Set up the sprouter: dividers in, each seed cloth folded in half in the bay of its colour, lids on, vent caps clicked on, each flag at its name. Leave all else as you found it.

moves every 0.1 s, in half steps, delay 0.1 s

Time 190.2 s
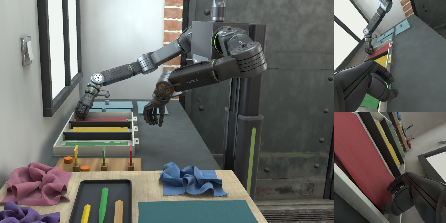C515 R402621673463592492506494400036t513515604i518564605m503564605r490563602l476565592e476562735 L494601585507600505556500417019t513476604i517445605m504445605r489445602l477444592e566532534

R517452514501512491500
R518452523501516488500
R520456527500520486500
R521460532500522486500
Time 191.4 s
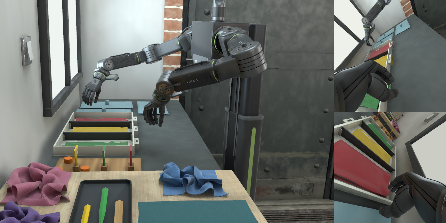C515 R411606689482598504470499405045t513510604i518568605m503568605r490568602l476570592e481551755 L494601585507600505556500417019t513476604i517445605m504445605r489445602l477444592e566532534

R509496521500512493500
hold
hold
hold
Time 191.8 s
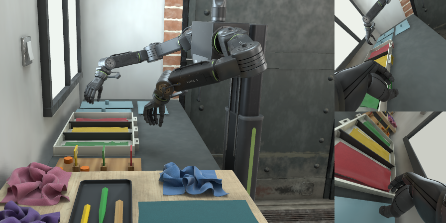C515 R413606692487599506463500407045t513510604i518568605m503568605r490568602l476570592e483550757 L494601585507600505556500417019t513476604i517445605m504445605r489445602l477444592e566532534

hold
R502498501i500502501
Rt500495501i500507502m500504501r500495498l501499500
Rt500488501i501512501m501511501r500480490l503486499
Rt500483499i502517499m501517500r501467470l505468486
Rt500484498m502517499r502473459l505465468
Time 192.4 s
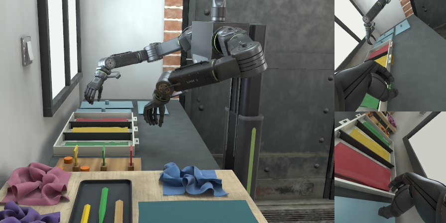C515 R413606693487599506463500407056t513505605i518575607m504572606r490560599l478566592e483550757 L494601585507600505556500417019t513476604i517445605m504445605r489445602l477444592e566532534

Rt500490498i501508498l502479462
Rl501494475
Rl500500489
Ri500502499r500500496l501500496
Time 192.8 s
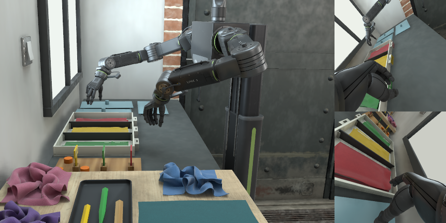C515 R413606693487599506463500407081t513490603i520587605m505589605r491534559l482532554e483550757 L494601585507600505556500417019t513476604i517445605m504445605r489445602l477444592e566532534

R503500502500502500500t500505501i500495500m500495500l500501497
R504500505500504500500t500511501i500490500m500489500
R506502512498510499500t500512501i500491500m500488500
R507504517498514499500t500512500m500488500
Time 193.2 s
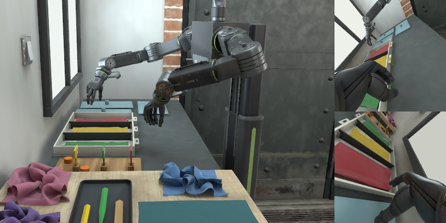C515 R413606693487599506462501408075t513495604i519580607m506584605r492534556l482533550e483550758 L494601585507600505556500417019t513476604i517445605m504445605r489445602l477444592e566532534

R509504521498518496500t500511500i501493499m500488500
R508504523498520496500t500504500i501501500m500496500
R510506524498522496500t500511500i500496500m500496500r500500499
R510506524498522496500t500502500i500499500m500498500r500501500
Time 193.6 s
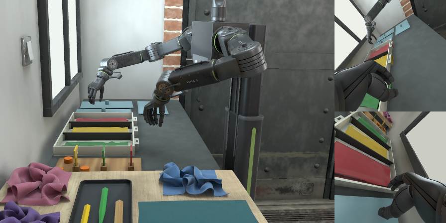C515 R414607696490599506453500412051t513508605i520572606m505570605r492533555l482533550e485550760 L494601585507600505556500417019t513476604i517445605m504445605r489445602l477444592e566532534

R510506524498522496500t500503500m500496500
R509506526498522496500i500497500r500500501e511490515
R510506524497522498500i500496500
R512506525497522498500
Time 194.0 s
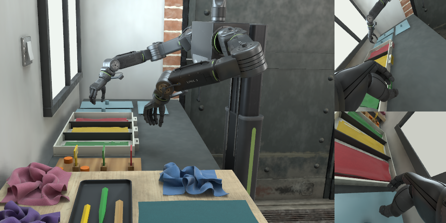C515 R415608700493600506442500418045t513511605i520571606m505567605r492534555l482533550e487549763 L494601585507600505556500417019t513476604i517445605m504445605r489445602l477444592e566532534

R512506525497522498500t500507499m500496499r500500499
R510506524498522496500t501519497i499492499m500491498r500500497l501500498
R509506526496522495500t500499500i500499500m500501500r500500499l501500500
R509506526496522495500i500501500r500500501
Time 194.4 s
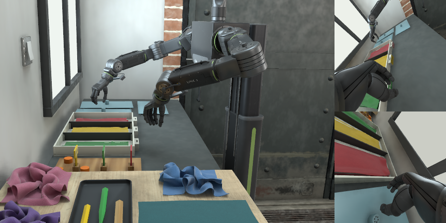C515 R417609704495600505432500427033t513519604i520566606m505563605r492534555l482533549e490548766 L494601585507600505556500417019t513476604i517445605m504445605r489445602l477444592e566532534

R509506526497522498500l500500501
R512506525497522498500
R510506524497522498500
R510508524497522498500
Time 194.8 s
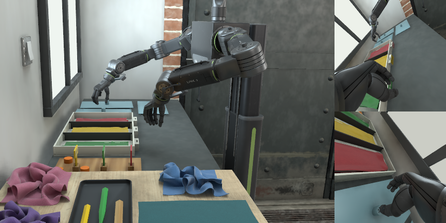C515 R418611708498600503423500436042t513513604i520567606m505567605r492534556l482533550e492547768 L494601585507600505556500417019t513476604i517445605m504445605r489445602l477444592e566532534

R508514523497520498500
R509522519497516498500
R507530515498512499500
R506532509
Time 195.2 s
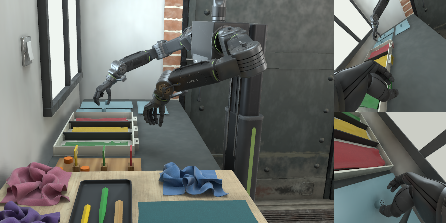C515 R419613712499600501416500446042t513512605i520567606m505567605r492534556l482533550e494547770 L494601585507600505556500417019t513476604i517445605m504445605r489445602l477444592e566532534

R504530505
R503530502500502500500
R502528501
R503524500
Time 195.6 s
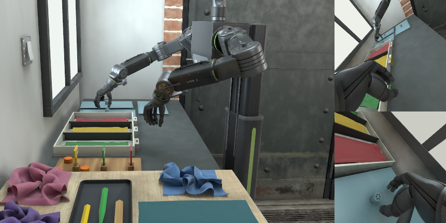C515 R420618713500600501414500448042t513512605i520567606m505567605r492534556l482533550e495549769 L494601585507600505556500417019t513476604i517445605m504445605r489445602l477444592e566532534

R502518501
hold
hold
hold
